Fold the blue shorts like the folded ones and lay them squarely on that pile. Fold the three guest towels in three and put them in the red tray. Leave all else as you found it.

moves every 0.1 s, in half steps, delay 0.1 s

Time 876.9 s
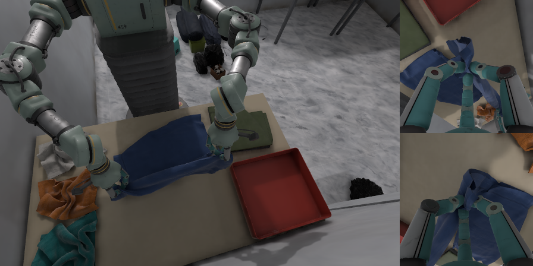C564 R435682283508597477478525594005t500488645i505504647m487501646e380608344 L525656308505597477525476406006t500514644i509496646m491498644e539601391

R491502505 L505496509
R490500510 L502496517
R487500518499502503500 L499496528496498497500
R484498525 L495498537
R480498534497500504500 L491500550
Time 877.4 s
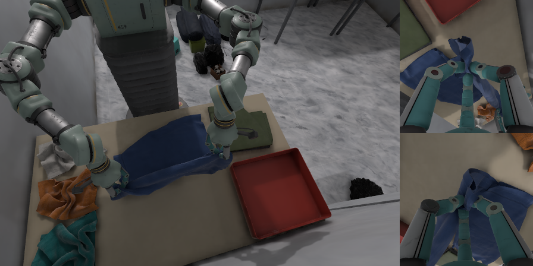C564 R434682284508597477478524594005t500488645i505504647m487502646e378607344 L524656310506597477525476406006t500514644i509496646m491498644e540601392

R479498541e476484502 L489502559
R478498544e474484503 L487504564499498498500
R478498544498502501500e474486503 L485506565498498496500
R478500544e474494503 L484508566
R480500543497502504500e475496504 L484510566497498499500
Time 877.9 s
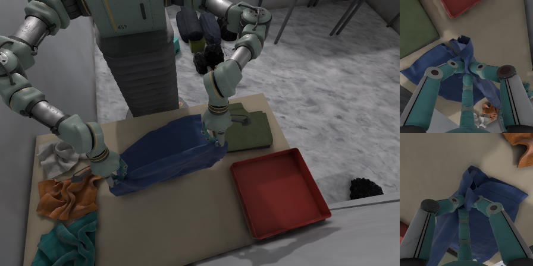C564 R432682291507597476477525594005t500488645i505504647m487502646e371603345 L521657320507597475525474407006t500514644i509496646m491498644e549601400

R479504541497500504500e477500503 L485514565497498499500
R481504540 L484516563497496499500
R483510539498498501500 L484520563
R482516537 L484526563497496499500
R482520537498498501500 L484532563
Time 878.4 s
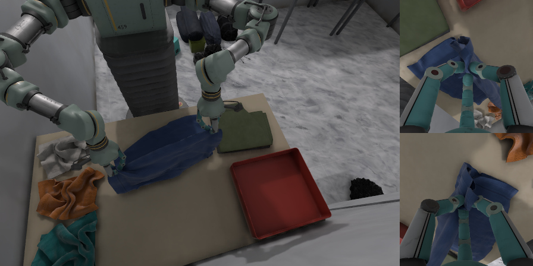C564 R429682301506596474477527593005t500488645i505504647m487502646e365602346 L517661335508596473526472408006t500514644i509496646m491498644e556603406

R483522536 L485536560498496501500
R483526536496500502500 L486538558
R484528534 L486540558498496501500
R485528531497498499500 L487542555
R484526529497498499500 L488544552497496499500
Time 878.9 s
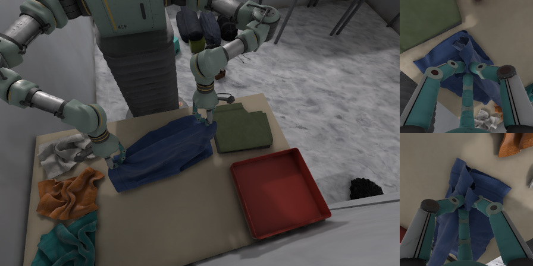C564 R427687309506596472476528593005t500489645i505504647m487502646e361604347 L513669347508596472528471409006t500514644i509496646m491498644e560608412

R485528526498498501500 L487546548
R487528526499498503500 L486546546500496500500
R487528523499498503500 L488550545500496500500
R487530523499498503500 L489554542500496500500
R486532521 L490556540500496500500
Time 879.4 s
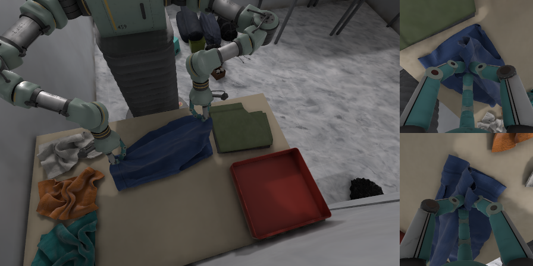C564 R425693314507596471473529592005t500489645i505504647m487502646e359607347 L510679357509595471530470410006t500514644i509496646m491498644e562615415

R488532520500496500500 L490558540501496502500
R487532518500496500500 L489558538501496502500
R487534518 L491560537500494500500
R489534517499498503500 L490560535500494500500
R491534516502498504500 L491560534501494502500
